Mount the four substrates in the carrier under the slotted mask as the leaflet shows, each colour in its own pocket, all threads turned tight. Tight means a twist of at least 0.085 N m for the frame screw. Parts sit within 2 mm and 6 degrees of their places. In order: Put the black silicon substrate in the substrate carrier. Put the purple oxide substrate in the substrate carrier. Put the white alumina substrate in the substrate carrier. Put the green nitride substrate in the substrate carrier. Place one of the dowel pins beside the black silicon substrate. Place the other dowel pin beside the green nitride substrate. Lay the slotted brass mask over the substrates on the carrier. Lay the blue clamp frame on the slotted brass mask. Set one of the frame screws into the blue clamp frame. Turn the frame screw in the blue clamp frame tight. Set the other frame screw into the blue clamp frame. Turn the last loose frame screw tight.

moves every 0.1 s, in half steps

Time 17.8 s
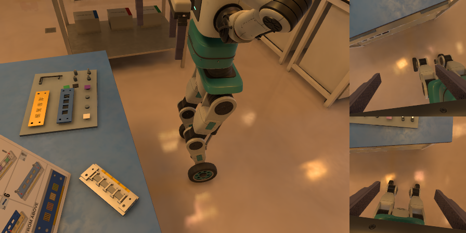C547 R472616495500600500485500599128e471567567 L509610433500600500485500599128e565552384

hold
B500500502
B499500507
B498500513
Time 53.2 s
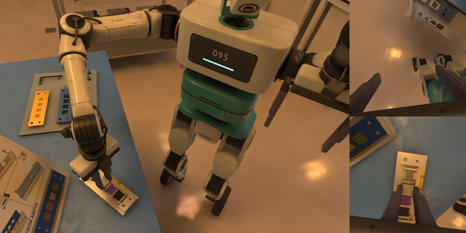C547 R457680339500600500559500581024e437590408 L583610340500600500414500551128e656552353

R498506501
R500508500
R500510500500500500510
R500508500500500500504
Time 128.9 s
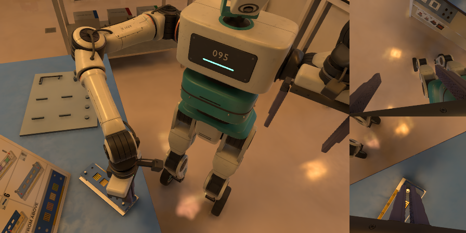C547 R479679327500600499469500405009e449591394 L583610340500600500414500551128e656552353

R500500500502598499510
R500500500500560500506
R500500500500520500500
hold
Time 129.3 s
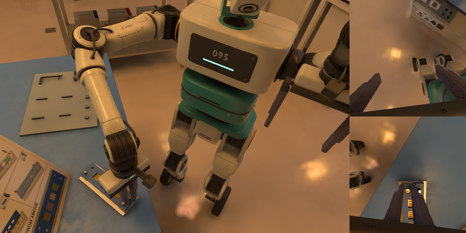C547 R479679327500600499429500430019e449590393 L583610340500600500414500551128e656552353

hold
hold
hold
hold
R500500500500456500500
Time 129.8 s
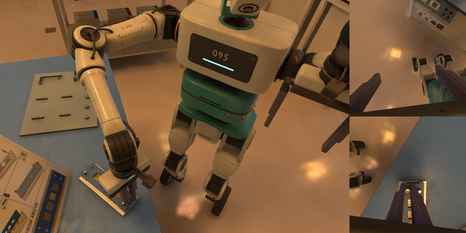C547 R479679327500600500432500426015e449590393 L583610340500600500414500551128e656552353

R500500500500412500500
R500500500500396500500
R500500500500396500500
R500500500500396500500
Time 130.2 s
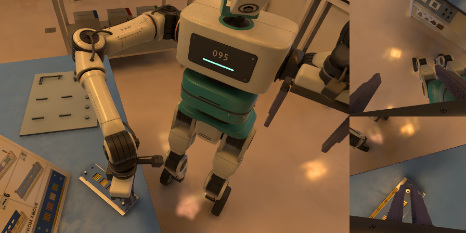C547 R479679327501600500504500400015e449592393 L583610340500600500414500551128e656552353

R500500500498396501500
R498500501498396501500
R500500500500396500500
R500500500500396500500
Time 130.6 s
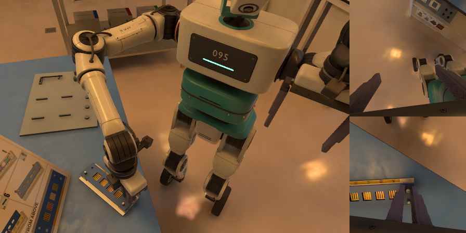C547 R479679327500600500574500433015e448594394 L583610340500600500414500551128e656552353

R500502500500396500500
R500500500500396500500e502496499
R500500500500396500500
R502500499500396500500
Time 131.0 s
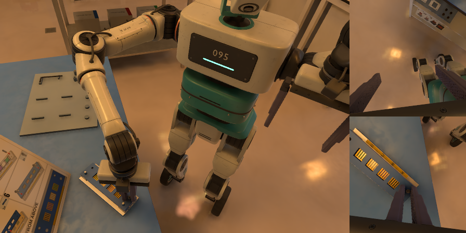C547 R479679327500600500600500507015e448594394 L583610340500600500414500551128e656552353

R500502500500396500500
R500500500500396500500
R500500500500396500500
R500500500500396500500
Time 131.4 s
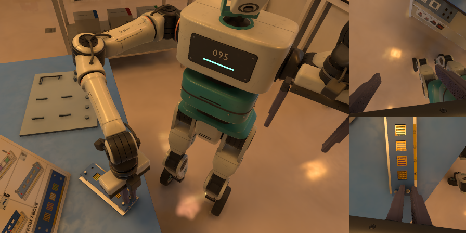C547 R479679327500600500565500576015e448596394 L583610340500600500414500551128e656552353

R500500500500396500500
R500500500500396500500
R500500500500396500500
R500500500500396500500
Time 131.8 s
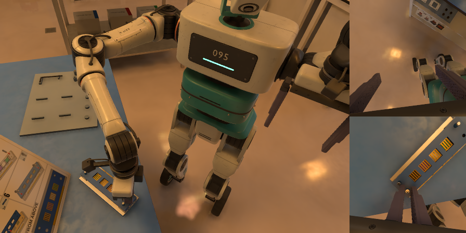C547 R479679327500600500490500600015e448597394 L583610340500600500414500551128e656552353

R500500500500396500500
R500500500500396500500
R500500500500396500500
R500500500500396500500e498498501
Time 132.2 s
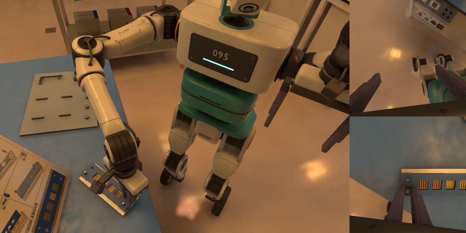C547 R479679327500600499422501562015e447598394 L583610340500600500414500551128e656552353

R498500501500396500500
R500500500500396500500
R500500500500404500500
R500500500501440502500
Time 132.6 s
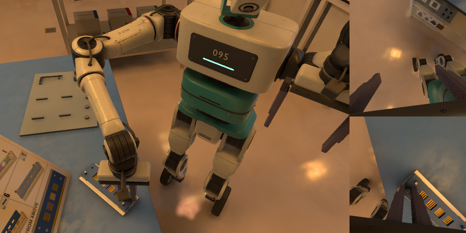C547 R479679327501600500400501495015e447598395 L583610340500600500414500551128e656552353

hold
R500500500500498500500
R500500500500500500485
hold
hold
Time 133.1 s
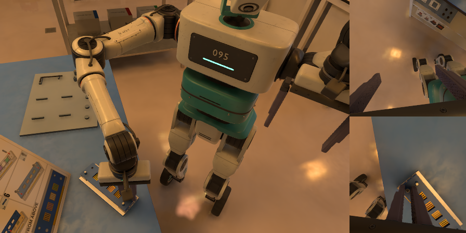C547 R479679327500600500400500491015e448598394 L583610340500600500414500551128e656552353

hold
hold
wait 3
R499500498498544501500
R499500498498588501500
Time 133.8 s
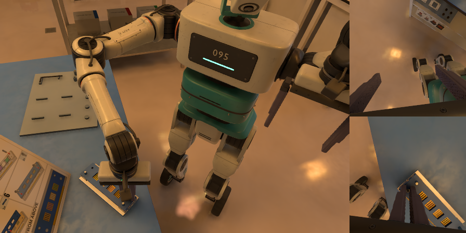C547 R479679327500600500400500504009e448598394 L583610340500600500414500551128e656552353

R499500498500604500500
R499500498500604500500e498492501
R497500499500604500500
R497500499500604500500
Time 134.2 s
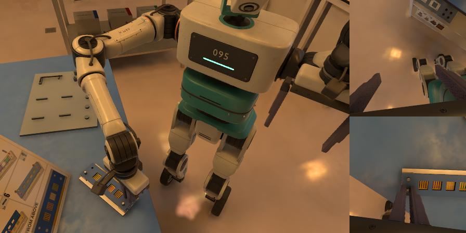C547 R479679327500600500433500574009e448597394 L583610340500600500414500551128e657551353

R497500499500604500500
R497500499498604501500
R497500499498604501500
R497500499500604500500e501490502
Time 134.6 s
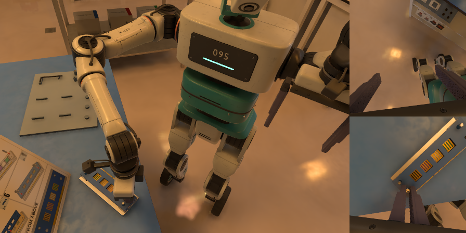C547 R479679327500600500506500600009e448597394 L583610340500600500414500551128e657551353

R497500502500604500500
R497500502500604500500
R497500502500604500500
R497500502501606502500
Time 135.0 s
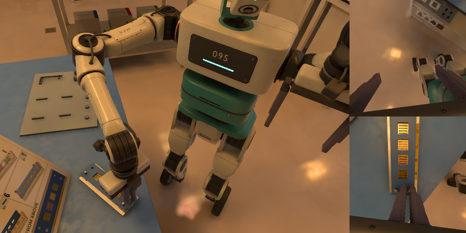C547 R479679327500600499576500565009e448596394 L583610340500600500414500551128e656552353

R497500502503606501500
R498500504502604499500
R498500504500604500500
R499500503501604502500
